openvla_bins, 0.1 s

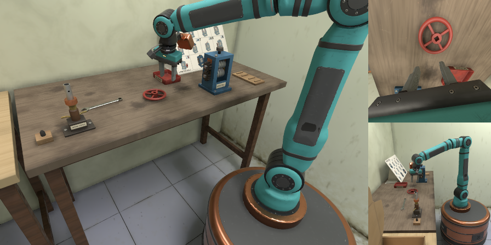R -71 -206 951, -5 69 72, -86 -40 33, 48. Base. Camera 1257, 4 -83 -55

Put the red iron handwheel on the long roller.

118 133 128 105 113 122 112 128 128 128
